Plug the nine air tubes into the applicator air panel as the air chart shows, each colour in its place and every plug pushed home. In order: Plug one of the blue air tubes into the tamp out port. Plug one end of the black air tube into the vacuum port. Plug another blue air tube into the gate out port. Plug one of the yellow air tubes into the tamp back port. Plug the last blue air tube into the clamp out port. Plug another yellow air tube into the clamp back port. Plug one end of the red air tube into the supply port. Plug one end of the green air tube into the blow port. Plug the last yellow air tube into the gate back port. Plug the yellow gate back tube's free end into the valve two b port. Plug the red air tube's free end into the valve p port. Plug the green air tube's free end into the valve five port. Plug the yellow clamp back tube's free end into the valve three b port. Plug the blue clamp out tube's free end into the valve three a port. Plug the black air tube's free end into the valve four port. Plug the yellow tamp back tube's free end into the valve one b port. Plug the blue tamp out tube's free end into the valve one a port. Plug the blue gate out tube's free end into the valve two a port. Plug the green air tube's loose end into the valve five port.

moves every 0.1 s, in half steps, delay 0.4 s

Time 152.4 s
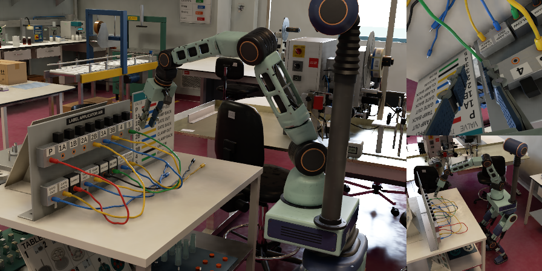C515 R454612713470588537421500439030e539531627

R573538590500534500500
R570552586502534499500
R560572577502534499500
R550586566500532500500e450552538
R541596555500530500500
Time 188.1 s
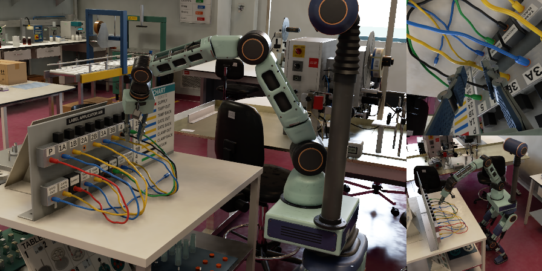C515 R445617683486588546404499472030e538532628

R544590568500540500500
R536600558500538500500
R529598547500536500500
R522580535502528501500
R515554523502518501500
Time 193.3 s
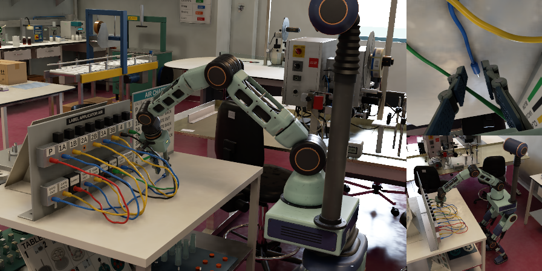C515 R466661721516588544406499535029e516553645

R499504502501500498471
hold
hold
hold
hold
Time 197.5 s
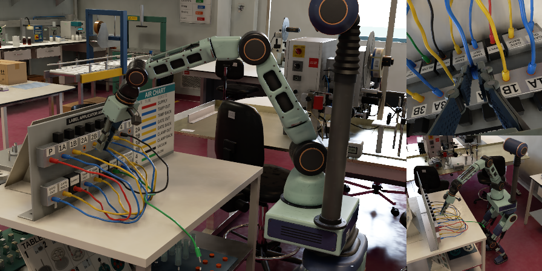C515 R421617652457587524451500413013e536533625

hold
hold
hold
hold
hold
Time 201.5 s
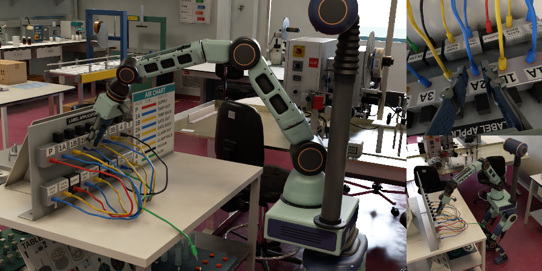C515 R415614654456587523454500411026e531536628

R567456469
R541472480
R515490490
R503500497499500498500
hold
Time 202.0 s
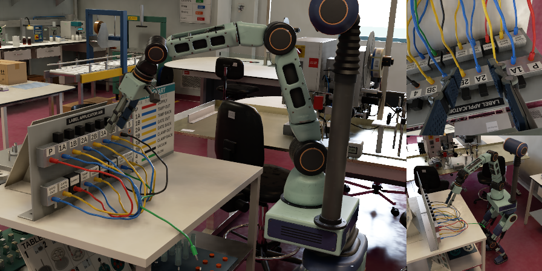C515 R436596643455586523455500411050e554525624

R499500502
R503504503497506497467
R509512506494514490500
R518522511490524483500
R527530516485536477500
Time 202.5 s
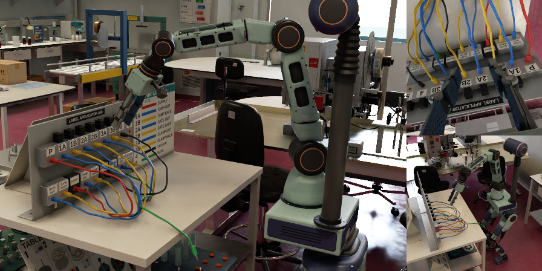C515 R440594641456587523455500411050e559523623

R532534519482542476500
R534538520478544475500
R534538520475546477500
R534536520473546478500
R535536518472544482500
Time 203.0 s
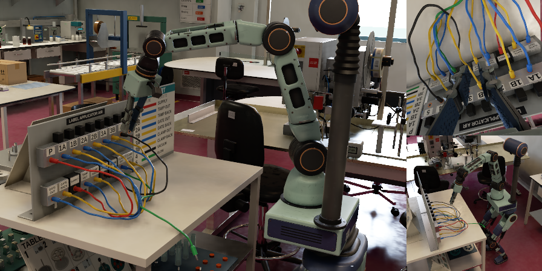C515 R445599644473594522436500423017e553525623

R535538518471544486500
R535538518468544487500
R532536519468544489500
R527542514467544491500
R522552504466544495500
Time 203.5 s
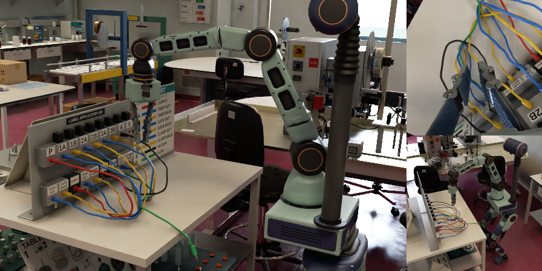C515 R454609649498600503410500457017e542529628

R512560495468540497500
R502568484471538500500
R490570475477532502500
R486570469481528503500
R484564469482522503500
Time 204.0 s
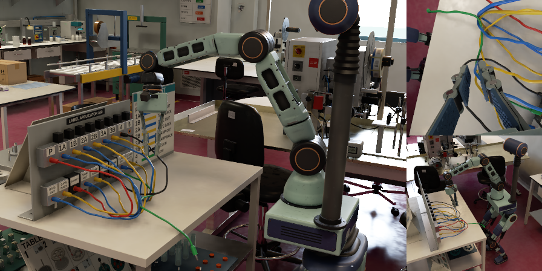C515 R461620652502597475400500493017e540532636

R485556473486518505500
R489538480491512504500
R496516491
hold
hold
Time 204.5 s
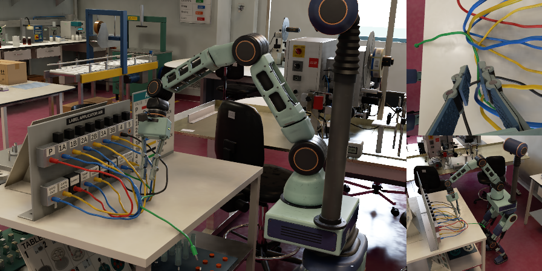C515 R459639645489588454403501524017e536535641

hold
R498516493
R495532486
R494538484
R495530486
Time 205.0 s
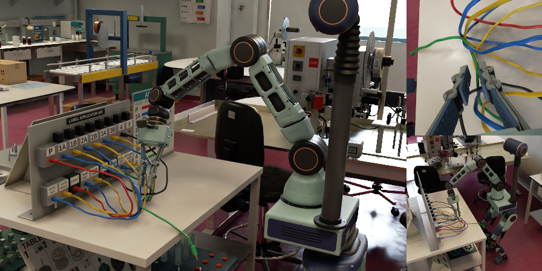C515 R458643643486587452404500528017e535536642

R495526486
R497524487
R498514491
hold
hold
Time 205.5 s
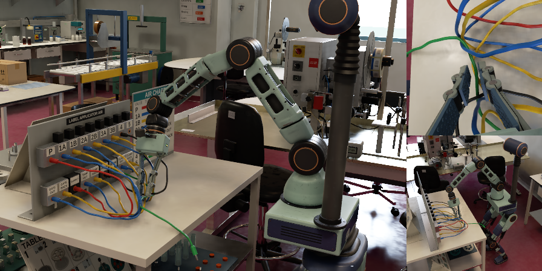C515 R457650640487587452404500528017e532538642

R499500502500502500483
hold
hold
hold
hold
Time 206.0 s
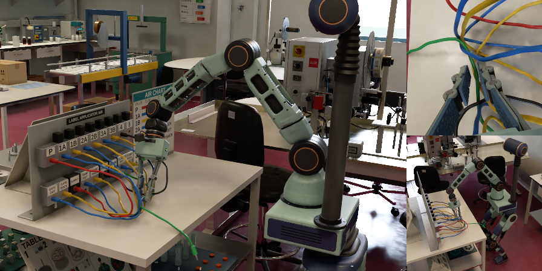C515 R456653638487587452404500528017e530539642

hold
hold
hold
R512502501509492498500
R526504503518484497500
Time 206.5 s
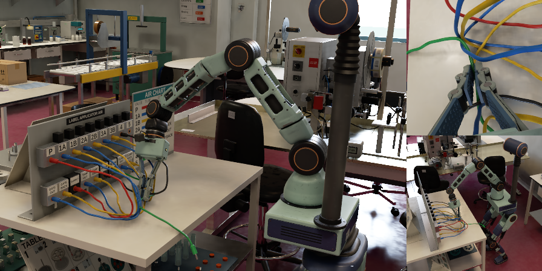C515 R456653638486587452404501528005e530539642

R544506506526476495500
R556510509533470494500
R562512517538466496500
R564512524538464498500
R564512538535462499500
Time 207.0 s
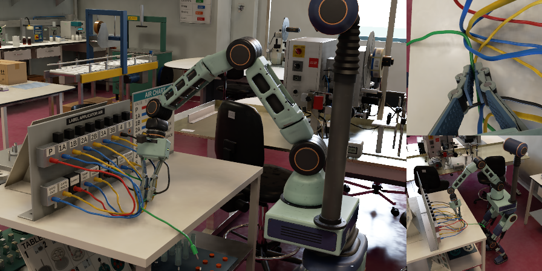C515 R460654639491591459402500521005e531537640

R565514551533460501500
R560512562523466500500
R549506570512472501500
R541502578502478499500
R534498580499482498500
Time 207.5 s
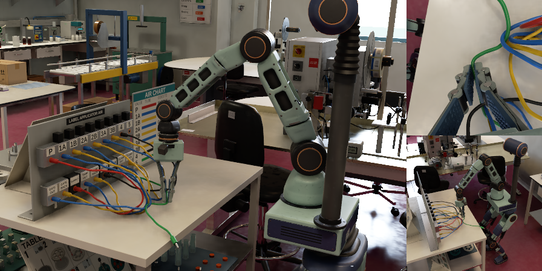C515 R475656644500599487400499491005e540531630

R526494580497482497500
R521488582495482496500
R513484582493484496500
R504480582491484494500
R500474583491484494500
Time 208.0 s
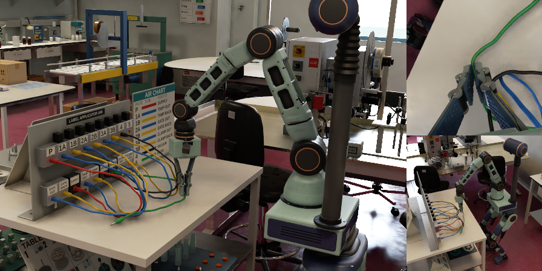C515 R489658665501600496407500464005e546528634

R497474578491484494500
R497476570493486494500
R498482553495490496500
R498490529499494498500
R500496508
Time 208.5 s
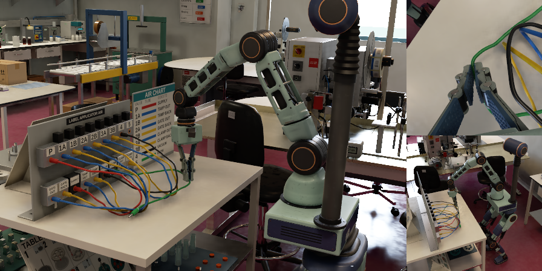C515 R491652688506599489413500450005e543532646

hold
hold
hold
hold
hold
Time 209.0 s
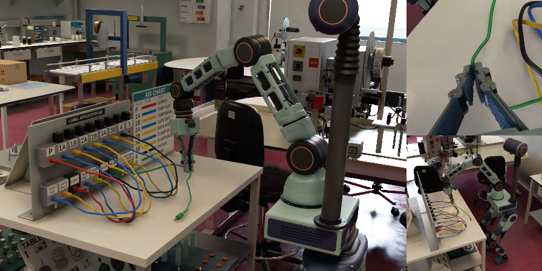C515 R491649697510598486417500444005e539537653

hold
hold
hold
hold
hold
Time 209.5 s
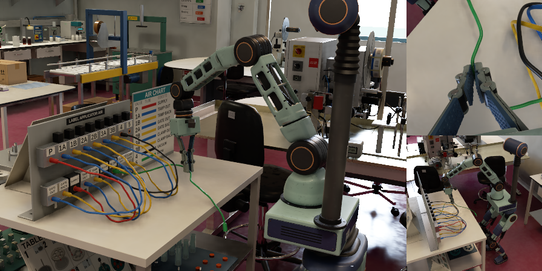C515 R491649697510599486417500444005e539537652

hold
hold
hold
hold
hold
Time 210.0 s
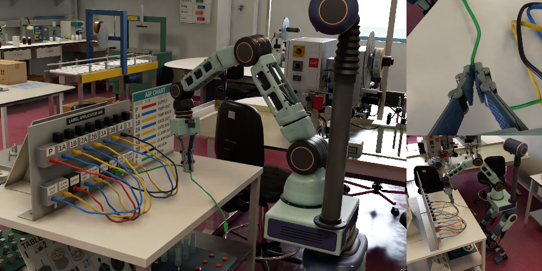C515 R491649697510599486417500444005e539537652

hold
hold
hold
hold
hold
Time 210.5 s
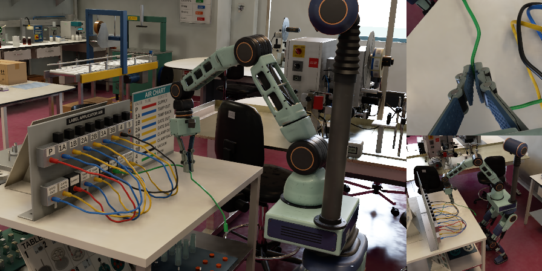C515 R491649697510599486417500444005e539537652

hold
hold
R489486518498494499500
R478468535496486499500
R469454552495478496500
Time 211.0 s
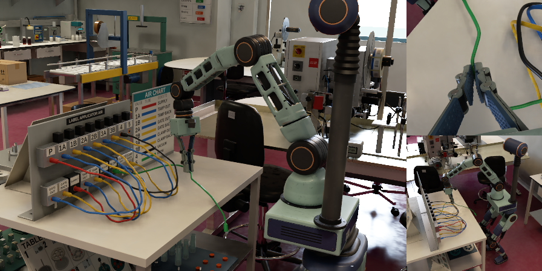C515 R491649697510599486417500444005e539537652

R464444563495474495500
R461438568495470495500
R463444567495470495500
R465448559497462495500
R468460547498452493500
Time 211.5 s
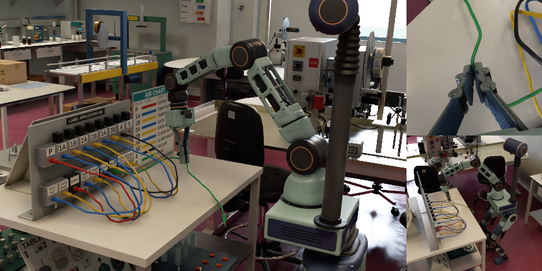C515 R486641706513598485424500435005e536540656

R478476529500446494500
R488492515499444496500
R492498508499444498500
R492498508499444498500
R492498508501444496500
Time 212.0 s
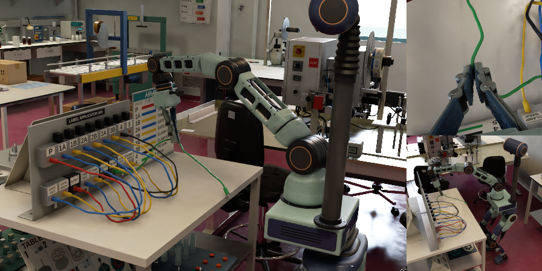C515 R477628721523596488453500412005e526557669

R492496508501446496500
R492496508501444496500
R492500508501444498500
R496508505501446498500
R503516503500444500500
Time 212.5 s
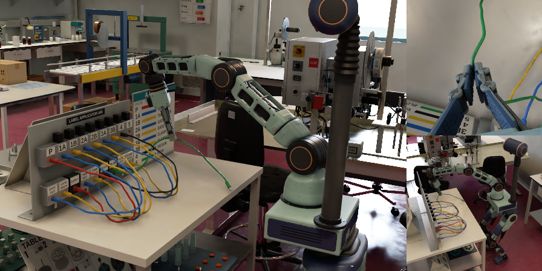C515 R474627724529596501505500400005e523559667

R508524502499442502500
R510528501498444501500
R511530499498446501500
R511532499498446501500
R511532499497446503500
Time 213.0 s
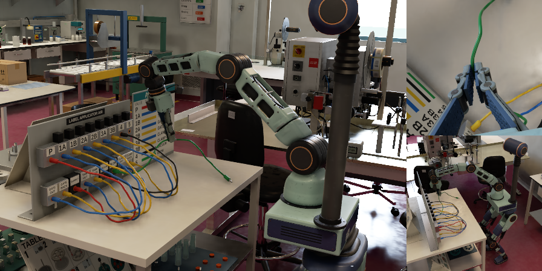C515 R473630725525595517555500417005e526552663

R513534499496446501500
R514542495496456501500
R512552493493468502500
R513556491493482502500
R513556491493494502500
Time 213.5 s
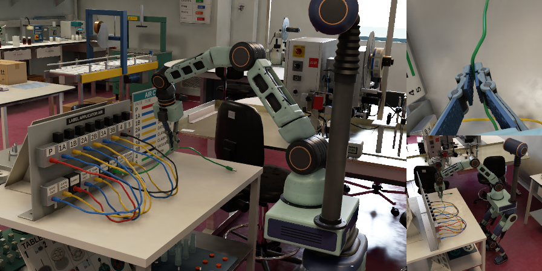C515 R477638725512596525590500456005e536542660

R511558489493500502500
R511556491494502500500
R510552492494502500500
R508544492495502503500
R506528493
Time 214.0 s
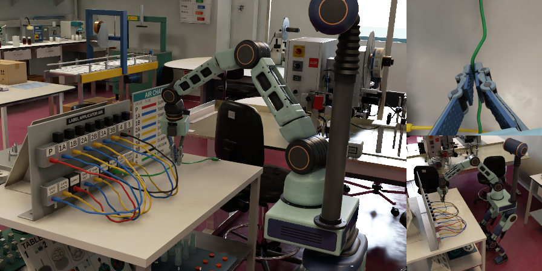C515 R480652722505598521597500475005e540541663

hold
hold
hold
hold
R500500500498500499519
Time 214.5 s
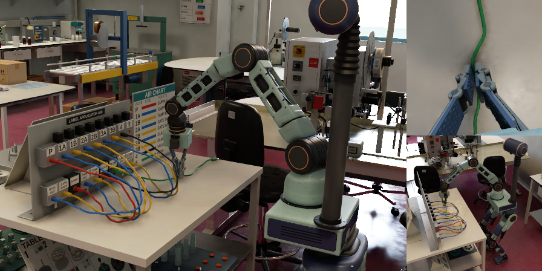C515 R482663720504598517596501474005e539544666

hold
hold
hold
hold
hold
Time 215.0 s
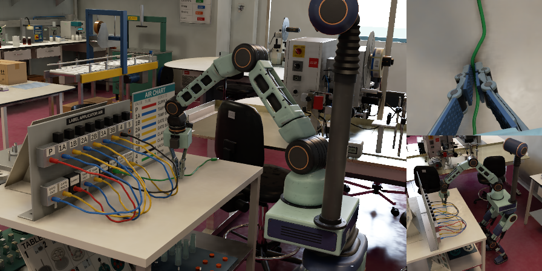C515 R482663720504599516596500474010e539544666

R501486498500512500506
R499472496498526501500
R498458493495538503500
R500452494493548504500
R504460501490556506500
R508476515492556506500
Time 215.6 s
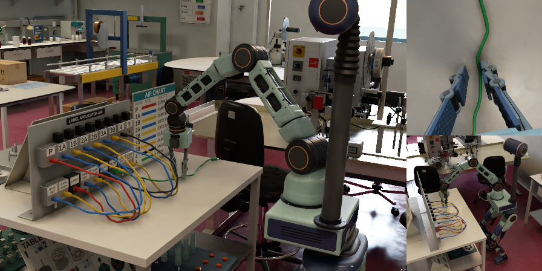C515 R482662720505599516595500470027e539544666

R513490527492556506500
R515496527494556509500
R517498529495556509500
R516498531495556509500
R516498531495554509500
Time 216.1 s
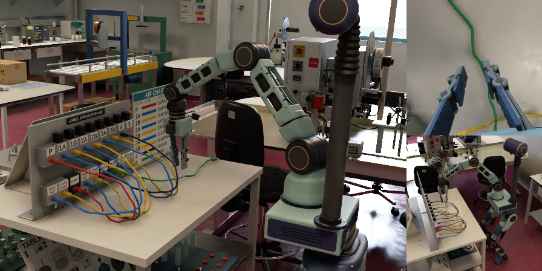C515 R483652721506600507572500431030e540543665

R516496531497556510500
R517496529499556510500
R515496529501554511500
R516498531501556511500
R514498531501556511500
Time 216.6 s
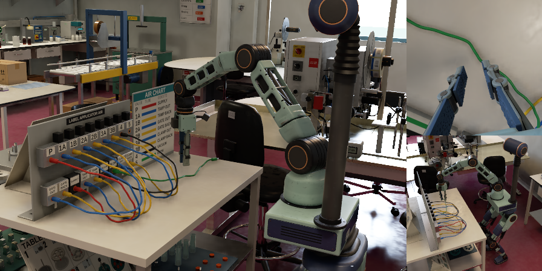C515 R487651729500600500528500404030e542544669

R516500531504556509500
R516500531506556510500
R514500531506556510500
R516500531506556508500
R516500533506556508500
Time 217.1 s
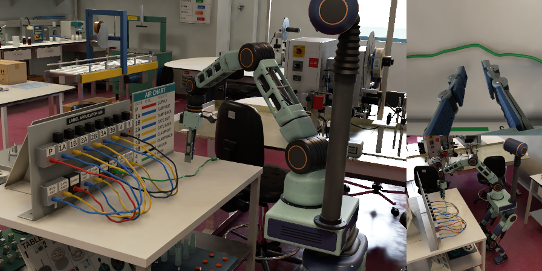C515 R491650737492600502480500402030e544543670

R514502531508554508500
R516502531509556506500
R516500531509556505500
R518500532509558505500
R516500531509556505500
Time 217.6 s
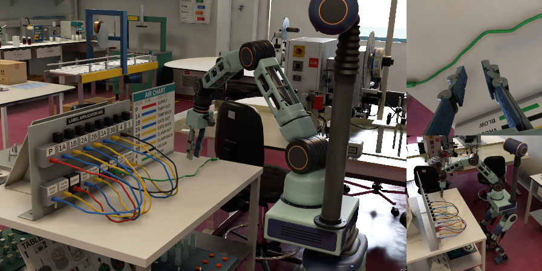C515 R496650746487598513429500430030e544542668

R516500531510556503500
R516500531510556501500
R516500531511556499500
R516500531511556499500
R516500531511558499500
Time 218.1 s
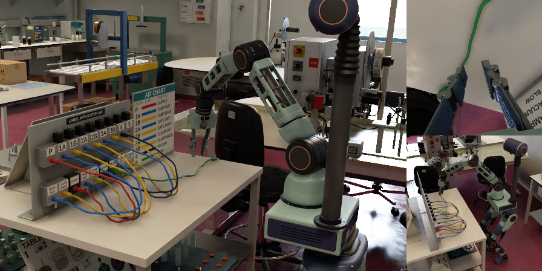C515 R501651755493596526403499476030e539543664

R518502532511558497500
R518504534512556495500
R518506534510554494500
R519508536510556494500
R522510535508554494500
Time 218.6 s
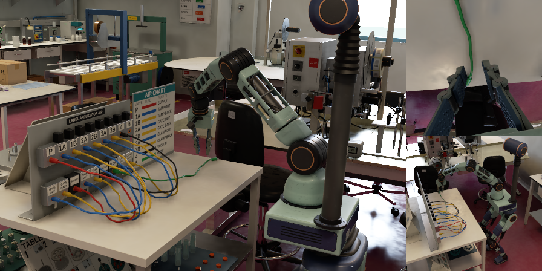C515 R506651763510593534404500529030e527551662

R517510529505544495500
R513508522505530495500
R507504512503516497500
hold
hold
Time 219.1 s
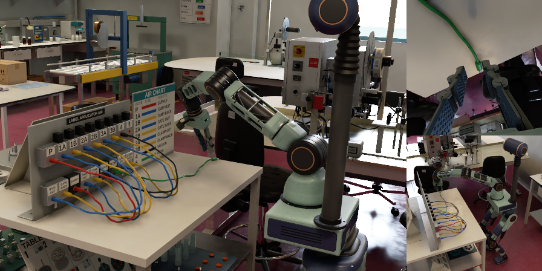C515 R511653773533590530432500573030e517569670

hold
hold
hold
R503506505496492505500
R506512510492484512500
